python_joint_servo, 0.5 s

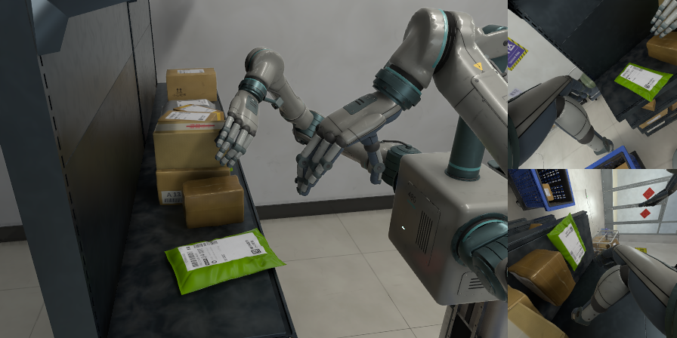R joints 98 51 126 98 73 97 91, 545 -130 178, 67 0 -74, -11 99 -9, 93, tips 15 -9 121, 21 104 118, 4 106 122, -12 108 118, -28 103 97. L joints 152 57 88 102 -24 -133 96, 397 201 262, 0 0 -100, -100 0 0, 93, tips 15 10 122, 21 -103 119, 4 -105 123, -13 -106 119, -28 -102 98. Torso joints 769. Camera 593 724 534, -12 -90 -43, -99 13 0
right.servo_j([1.704, 0.890, 2.203, 1.706, 1.266, 1.698, 1.589])
right.gripper.move(0.093)
right.move_thumb(0.015, -0.009, 0.121)
right.move_index(0.021, 0.104, 0.118)
right.move_middle(0.004, 0.106, 0.122)
right.move_ring(-0.012, 0.108, 0.118)
right.move_little(-0.028, 0.103, 0.097)
left.servo_j([2.646, 0.988, 1.534, 1.775, -0.412, -2.322, 1.679])
left.gripper.move(0.093)
left.move_thumb(0.015, 0.010, 0.122)
left.move_index(0.021, -0.103, 0.119)
left.move_middle(0.004, -0.105, 0.123)
left.move_ring(-0.013, -0.106, 0.119)
left.move_little(-0.028, -0.102, 0.098)
torso.move(0.769)

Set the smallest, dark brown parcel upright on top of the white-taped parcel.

right.servo_j([1.568, 0.945, 2.198, 1.792, 1.277, 1.564, 1.617])
right.move_thumb(0.015, -0.012, 0.121)
right.move_index(0.021, 0.106, 0.118)
right.move_middle(0.004, 0.108, 0.122)
